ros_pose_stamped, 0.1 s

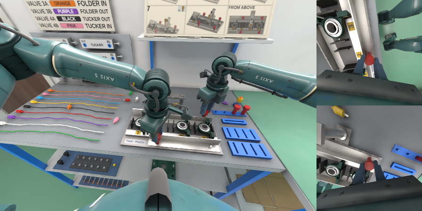R 469 -210 68, 0 0 -100, 47 -88 0, 26. L 344 4 66, 0 0 -100, -87 50 0, 26. Base. Head 0 41. Camera 113 0 412, 75 0 -66, 0 -100 0
right_pose: {position: {x: 0.4691, y: -0.2100, z: 0.0684}, orientation: {x: -0.970, y: -0.241, z: -0.001, w: 0.001}}
right_gripper: {position: 0.0257}
left_pose: {position: {x: 0.3442, y: 0.0036, z: 0.0665}, orientation: {x: 0.502, y: -0.865, z: 0.000, w: 0.001}}
left_gripper: {position: 0.0260}
base: {forward: 0.0000, left: 0.0000, turn_left: 0.000}
head: {pan: 0.000, tilt: 0.720}

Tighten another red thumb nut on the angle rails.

right_pose: {position: {x: 0.4690, y: -0.2098, z: 0.0684}, orientation: {x: -1.000, y: -0.011, z: 0.001, w: 0.001}}
right_gripper: {position: 0.0001}
left_pose: {position: {x: 0.3443, y: 0.0036, z: 0.0665}, orientation: {x: 0.287, y: -0.958, z: 0.000, w: 0.001}}
left_gripper: {position: 0.0000}
base: {forward: 0.0000, left: 0.0002, turn_left: 0.000}
